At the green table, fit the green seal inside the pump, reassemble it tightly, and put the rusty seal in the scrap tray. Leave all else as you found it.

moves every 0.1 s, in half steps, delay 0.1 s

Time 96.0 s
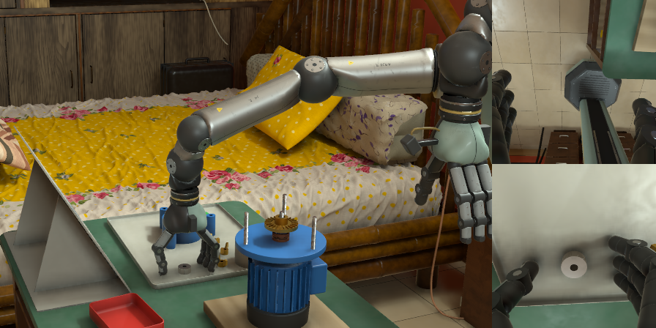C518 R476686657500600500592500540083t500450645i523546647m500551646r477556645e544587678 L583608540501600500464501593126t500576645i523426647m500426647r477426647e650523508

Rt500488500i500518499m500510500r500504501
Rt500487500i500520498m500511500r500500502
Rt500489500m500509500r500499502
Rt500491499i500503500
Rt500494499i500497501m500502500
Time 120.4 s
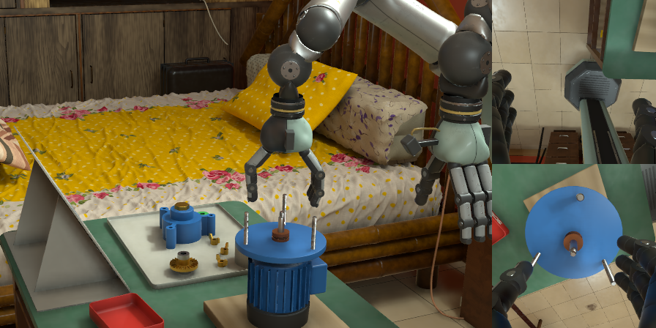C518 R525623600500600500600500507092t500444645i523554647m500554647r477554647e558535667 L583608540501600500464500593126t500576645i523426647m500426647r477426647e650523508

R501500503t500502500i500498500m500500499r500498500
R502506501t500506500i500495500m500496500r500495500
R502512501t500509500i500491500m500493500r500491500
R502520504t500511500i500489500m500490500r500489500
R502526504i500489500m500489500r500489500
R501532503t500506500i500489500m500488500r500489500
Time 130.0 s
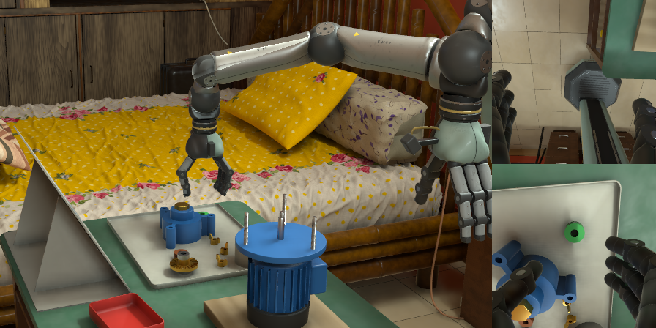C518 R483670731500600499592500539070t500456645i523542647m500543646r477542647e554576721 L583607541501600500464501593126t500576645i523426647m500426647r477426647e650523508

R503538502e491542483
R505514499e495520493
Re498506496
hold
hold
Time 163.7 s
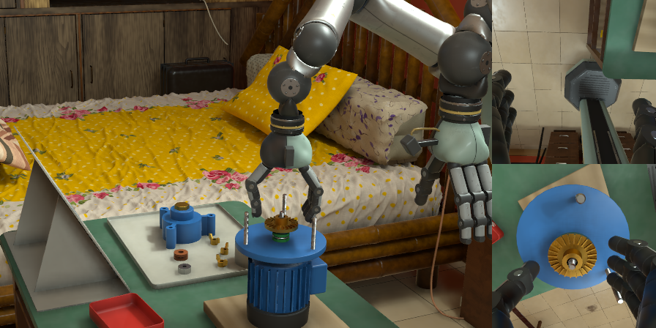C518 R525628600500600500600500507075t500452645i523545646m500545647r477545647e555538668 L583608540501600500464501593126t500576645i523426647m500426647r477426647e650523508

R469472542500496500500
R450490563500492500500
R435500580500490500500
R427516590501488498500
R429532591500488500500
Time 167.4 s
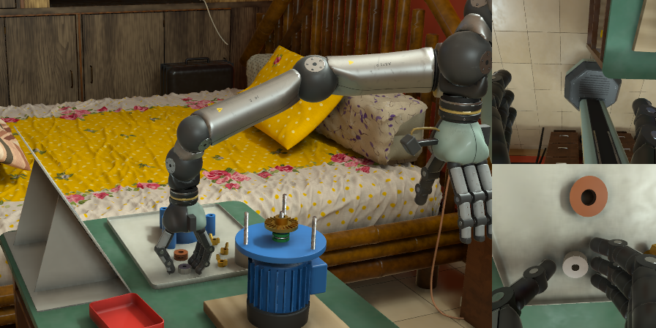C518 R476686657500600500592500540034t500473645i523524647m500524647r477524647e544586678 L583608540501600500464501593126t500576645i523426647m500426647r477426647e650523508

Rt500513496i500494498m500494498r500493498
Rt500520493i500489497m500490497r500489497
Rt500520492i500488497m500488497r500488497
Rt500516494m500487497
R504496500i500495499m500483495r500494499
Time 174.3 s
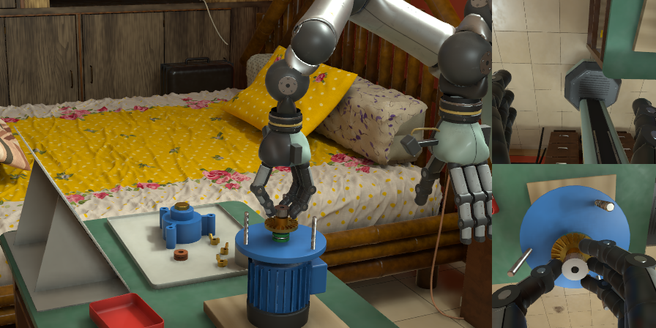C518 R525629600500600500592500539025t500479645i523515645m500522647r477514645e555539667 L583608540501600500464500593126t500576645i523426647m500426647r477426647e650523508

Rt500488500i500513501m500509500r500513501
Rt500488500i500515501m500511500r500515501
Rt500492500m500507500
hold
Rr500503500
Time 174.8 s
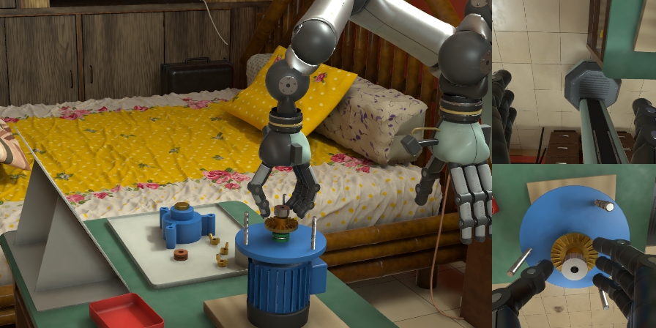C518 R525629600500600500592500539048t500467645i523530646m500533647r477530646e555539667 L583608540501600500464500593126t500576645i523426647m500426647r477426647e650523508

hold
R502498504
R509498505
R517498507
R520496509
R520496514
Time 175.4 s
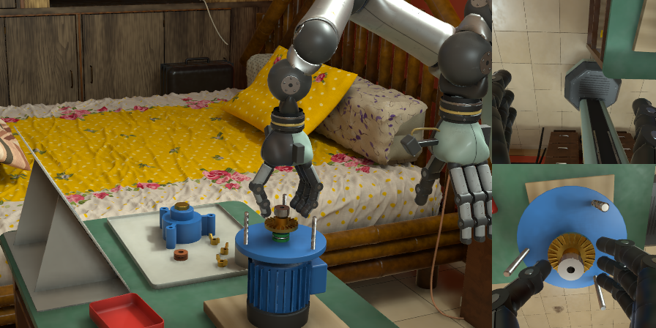C518 R526629601500600500592500539050t500466645i523532646m500533647r477532646e555539668 L583608540501600500464500593126t500576645i523426647m500426647r477426647e650523508

R517498531
R520500546
R537500540e502494540
R554500518t500506499e504492521
R552498482
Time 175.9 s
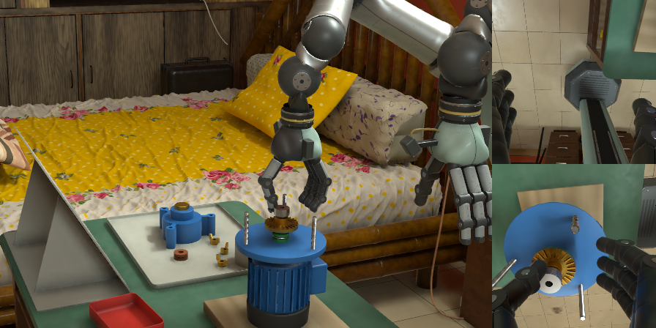C518 R531629608500600500592500538055t500461645i523532646m500533647r477532646e555538677 L583608540501600500464500593126t500576645i523426647m500426647r477426647e650523508

R532498452t500506499
R497500445t500503500
R467502458
R452502491t500497501
R451502525t500493501
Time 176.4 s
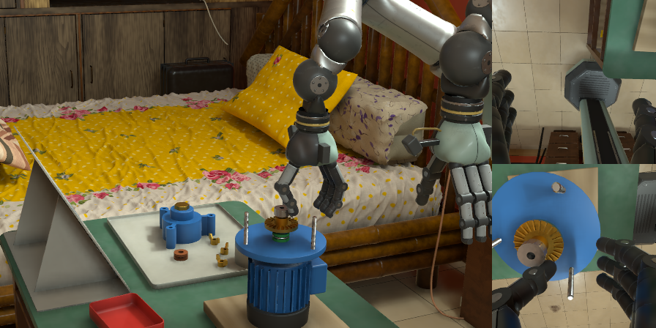C518 R535628599500600500592500539044t500472644i523532646m500533647r477532646e555538669 L584608540501600500464500593126t500576645i523426647m500426647r477426647e650523508

R472502553t500492501
R501502565t500495501
R537500547
R555498516t500503500
R549496480t500504500e504494486
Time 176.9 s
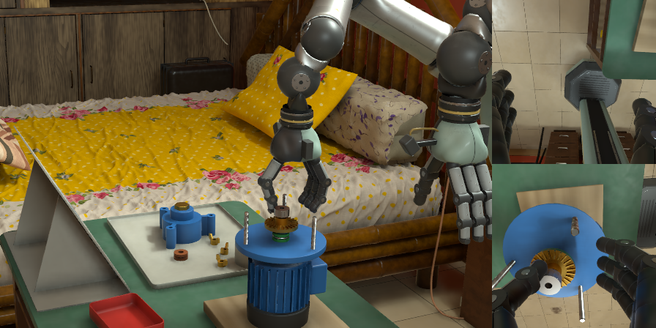C518 R531629609500600500592500539055t500461645i523532646m500533647r477532646e555538677 L583608541501600500464501593126t500576645i523426647m500426647r477426647e650523508

R530498452e505496459
R498500443t500502499e503502446
R467502458t500499500
R449500489t500497500
R447500525t500495501
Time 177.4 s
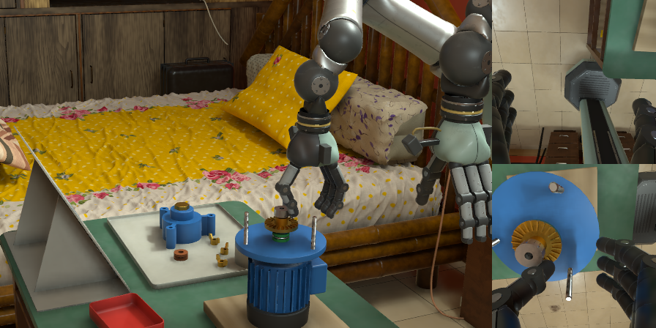C518 R536629599500600500592500539046t500470644i523532646m500533647r477532646e556538669 L584608540501600500464500593126t500576645i523426647m500426647r477426647e650523508

R472502553t500494501
R500502567t500497500
R534500550
R554498518t500504500
R549498480500500500500t500504500
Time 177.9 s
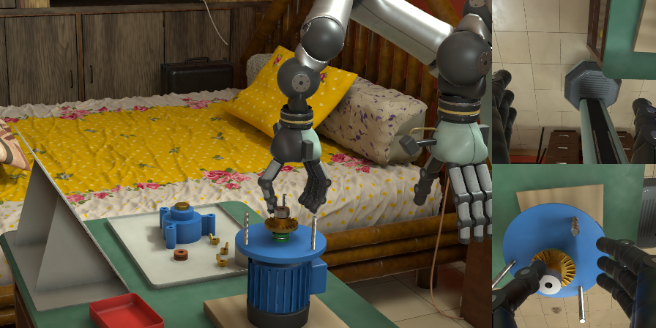C518 R531629609500600500592500539055t500461645i523532646m500533647r477532646e555538677 L583607541501600500464501593126t500576645i523426647m500426647r477426647e650523508

R528498451t500504500
R496500442t500502500
R467502458e502504448
R451502493e502502473
R452500523t500495500
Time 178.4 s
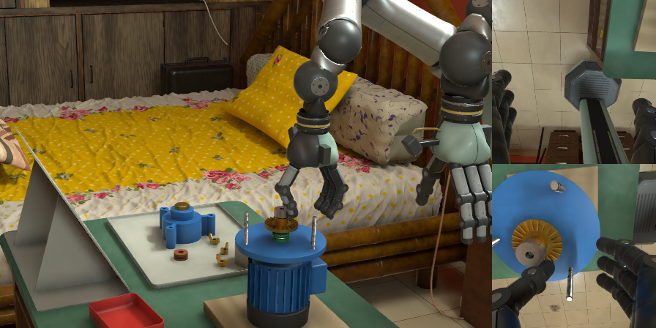C518 R536629599500600500592500539046t500470644i523532646m500533647r477532646e555538669 L584608540501600500464500593126t500576645i523426647m500426647r477426647e650523508

R463500527t500495500
R476500521t500498500
R489498507
Rt500501500
hold
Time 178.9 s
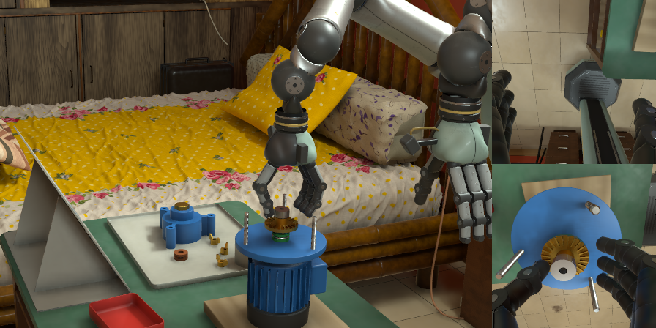C518 R527629602500600500592500539052t500464645i523532646m500533647r477532646e555538669 L583607541501600500464501593126t500576645i523426647m500426647r477426647e650523508

Rt500501500
Rt500501500
hold
R516498493
R540498475
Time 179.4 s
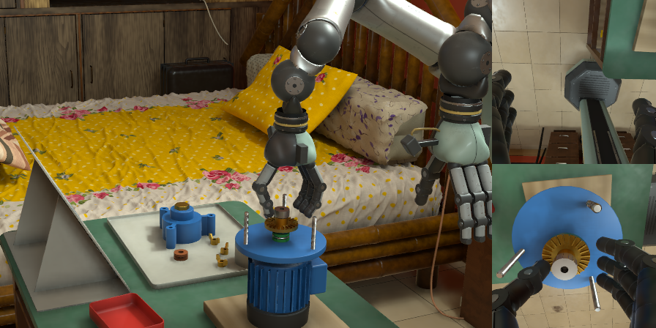C518 R527629602500600500592500539051t500465645i523532646m500533647r477532646e555538669 L583608540501600500464500593126t500576645i523426647m500426647r477426647e650523508

R559498481
R564500516
R533498526
R486498501
R452500491
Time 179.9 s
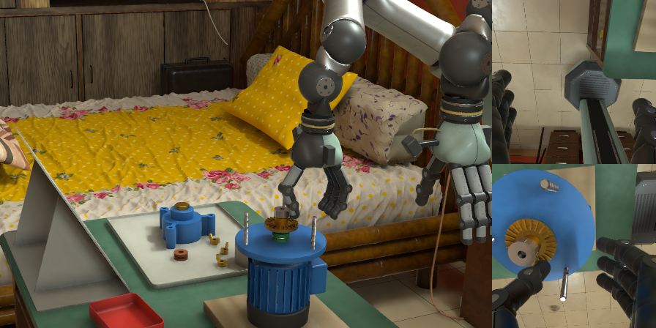C518 R539629601500600500592500539051t500465645i523532646m500533647r477532646e555538672 L584608540501600500464500593126t500576645i523426647m500426647r477426647e650523508

R442502508
R456500537t500496501
R484500564t500496501
R518500561e500494548
R548500537t500503500e504490533
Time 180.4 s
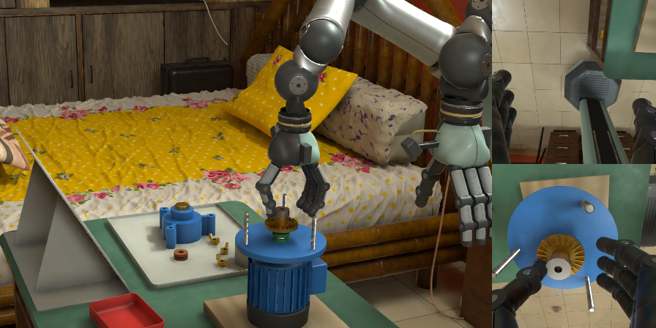C518 R529629604500600500592500539055t500461645i523532646m500533647r477532646e554539673 L583608539501600500464500593126t500576645i523426647m500426647r477426647e650523508

R557498498t500505499
R543498462
R512500447
R479500449
R455500474
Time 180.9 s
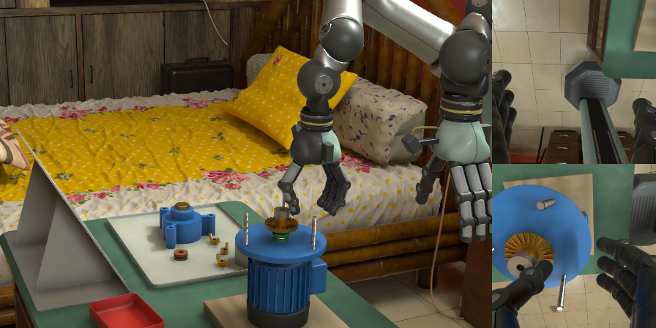C518 R538629603500600500592500539048t500468644i523532646m500533647r477532646e555537673 L584607540501600500464501593126t500576645i523426647m500426647r477426647e650523508

R447500508t500495501
R458500540
R486502561t500496501
R519500559
R547498534
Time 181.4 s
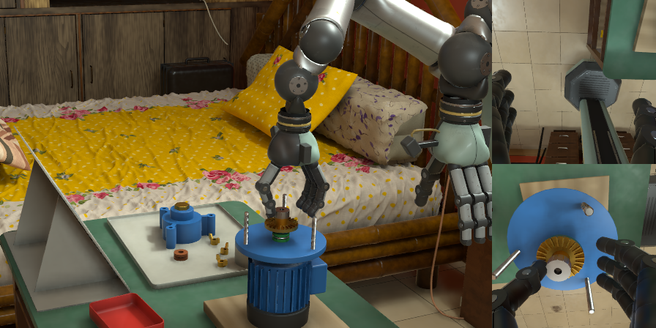C518 R529630604500600500592500539055t500461645i523532646m500533647r477532646e555538673 L583608540501600500464500593126t500576645i523426647m500426647r477426647e650523508

R554498499t500505500
R542498464
R515498446t500505499
R480500447e503500442
R459502472t500498500
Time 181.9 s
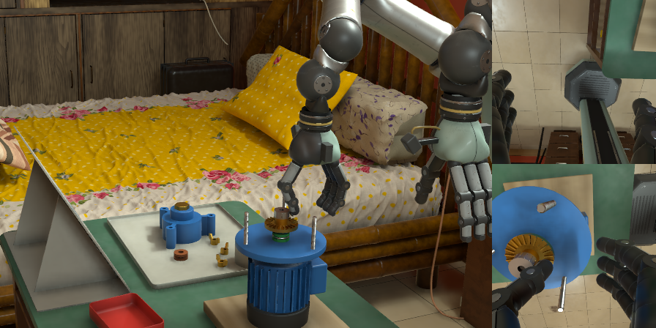C518 R538629604500600500592500538047t500468645i523532646m500533647r477532646e555538673 L584607540501600500464501593126t500576645i523426647m500426647r477426647e650523508

R451502509t500495501
R456502528t500493501
R463500527t500492501
R475502523t500493501
R492500509
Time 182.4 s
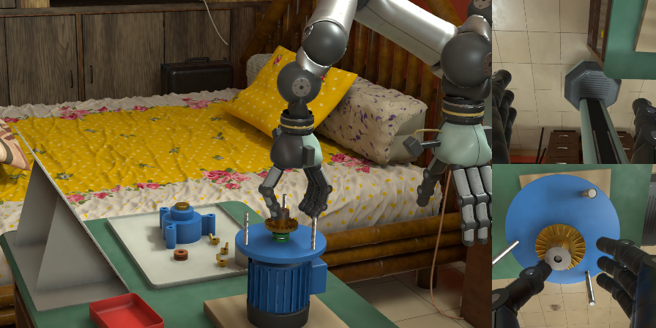C518 R529630600500600500592500540051t500465645i523532646m500533647r477532646e555538669 L584608539501600500464500593126t500576645i523426647m500426647r477426647e650523508

Rt500500501
Rt500502500
hold
hold
R499498502500494500500t500502499i500498500m500498499r500499500
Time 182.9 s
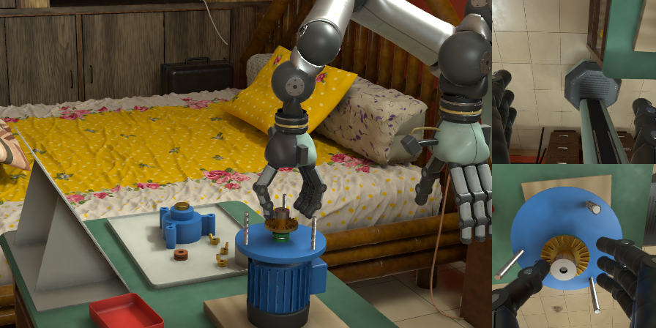C518 R527630602500600500592500539052t500464645i523532646m500533647r477532646e555538669 L584608540501600500464500593126t500576645i523426647m500426647r477426647e650523508

R497498501500488500500t500505500i500495500m500494500r500495500
R497498501500484500500t500509500i500492500m500491500r500492500
R497500501500484500500t500511500i500489500m500489500r500489500
R498500499500484500500t500512500i500489500m500489500r500489500
R498500499500486500500t500502499i500501500m500500499r500501500
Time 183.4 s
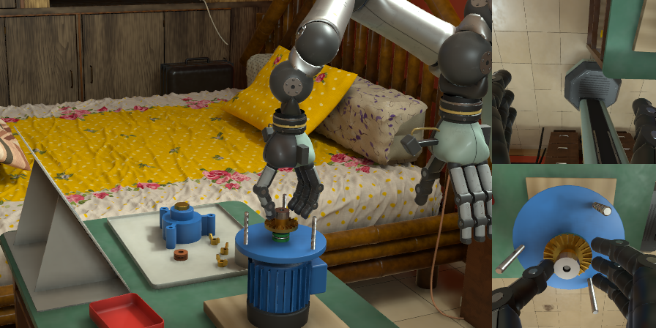C518 R526630601500600500587500548037t500471645i523525647m500525647r477526646e555538668 L583608540501600500464500593126t500576645i523426647m500426647r477426647e650523508

R500498500500486500500t500506497i500500499m500500499r500501499
R500498500500484500500t500513494i500498498m500497498r500498498
R499498502500484500500t500517493i500493497m500493497r500493497
R499498502500486500500i500494498m500494498r500494498
R500498500500486500500t500517494i500492498m500492498r500492498
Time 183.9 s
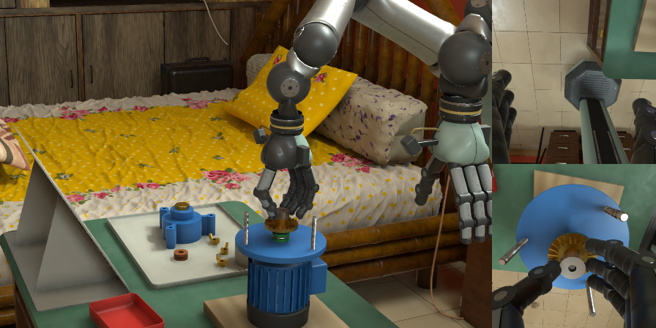C518 R525630600500600500580500561023t500479643i523519645m500519645r477520645e556538667 L583608540501600500464501593126t500576645i523426647m500426647r477426647e650523508

R502496501500486500500t500515495r500494500
R503496502499490502500m500489498
Rt500514495i500497500m500487497r500497500
Rt500515495i500497500m500486497r500497500
hold
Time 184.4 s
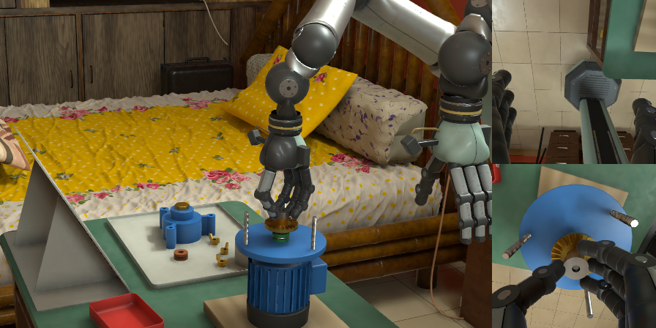C518 R524630600500600500574500568021t500482643i523512643m500521646r477512644e556537666 L583608540501600500464500593126t500576645i523426647m500426647r477426647e650523508

R502498504500508500500t500516494i500497500m500485496r500497500
R502498504500518500500m500484496
R505498503500536500500
R504500505500558500500t500513495m500486496r500501500
R504500505499580502500t500510496i500502501m500488497r500502501e492518502
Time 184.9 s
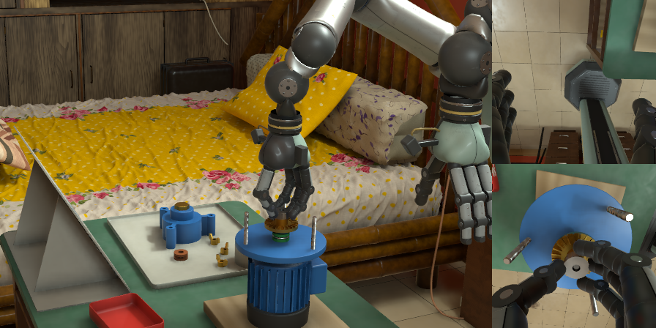C518 R524630600500600500583500556020t500483644i523508643m500521647r477509644e555538666 L583608540501600500464500593126t500576645i523426647m500426647r477426647e650523508

R504498505499598502500t500508497i500504501m500490497r500503501e496510500
R504498505499606502500t500506498i500504502m500491498r500504501e497506498
R504500505499608502500t500506499i500504502e499502497
R504500509500608500500t500506498i500502501m500491498e498504499
R505500512498608499500m500493498r500502501e498504499
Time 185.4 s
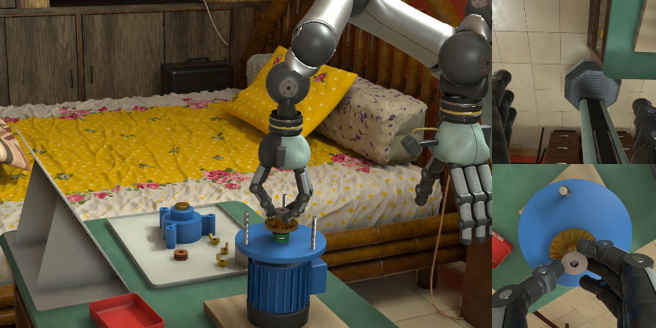C518 R524630599499600500597500474021t500481644i523512645m500519647r477513645e555540666 L583608540501600500464500593126t500576645i523426647m500426647r477426647e650523508

R503498506497608501500i500501500m500494498e498504499
R502498504499608502500t500506498e501500494
R503500502500608500500i500501500m500492497e499504495
R504498500500604500500t500506498m500491498e499502495
R502498501499606502500t500507498e498506496
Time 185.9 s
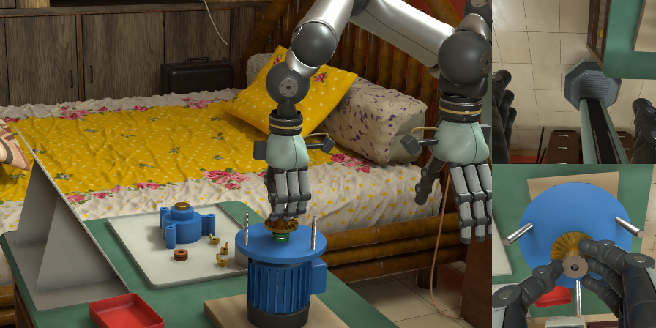C518 R525630600500600500531500405022t500480645i523514645m500520647r477514645e555540667 L583608540501600500464501593126t500576645i523426647m500426647r477426647e650523508

R502498501499604502500t500508498i500499500m500491498r500499500e500502496
R506500501497602501500t500509497e498506496
R505498499499604502500e500500496
R503498499499606502500t500506498i500501500m500493498r500501500e497506494
R501498498498598499500t500504499m500494498
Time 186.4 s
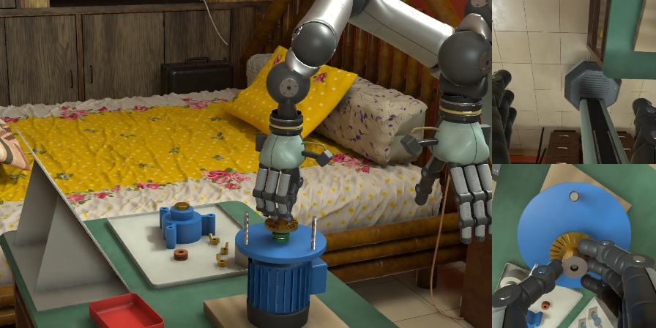C518 R525630600500600500438500422022t500480645i523513645m500520647r477514645e554540667 L584607540501600500464501593126t500576645i523426647m500426647r477426647e650523508

R505498496498562499500i500502501r500502501
R501498498t500504499
Rt500505498r500501500
hold
Rt500504499m500496499
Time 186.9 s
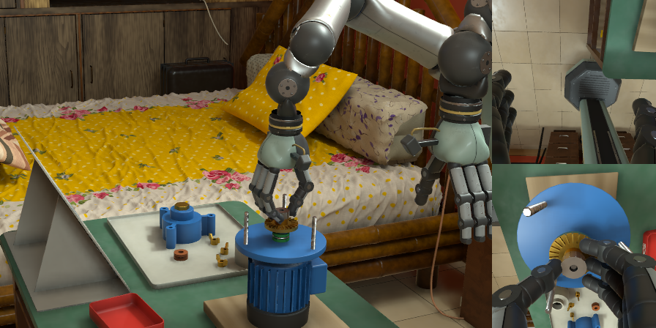C518 R525630600500600501409500458022t500479645i523515646m500519647r477515646e553542667 L584608540501600500464500593126t500576645i523426647m500426647r477426647e650523508

Rt500501500m500499500
Rt500499500m500501500r500500501
Ri500501500r500501501
Rt500499500i500502500m500501500r500502501
Rt500499500m500502500r500502500
Rt500497500i500504500m500504500r500504500
Rt500493500i500508500m500506500r500508500
Rt500491499i500512500m500509499r500511500
Rt500490499i500513500m500510499r500513500
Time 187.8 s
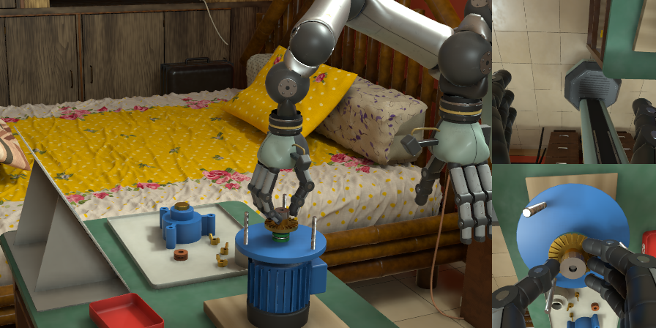C518 R525630600500600500409500458031t500475645i523519646m500523647r477520647e553542667 L583608540501600500464501593126t500576645i523426647m500426647r477426647e650523508

Rt500489500i500513501m500511500r500513500
Rt500488500i500513500m500512500r500513500
Rt500488500i500512500m500512500r500512500
Rt500487500i500512500m500512500r500512500
Rt500489500i500511500m500510500r500511500
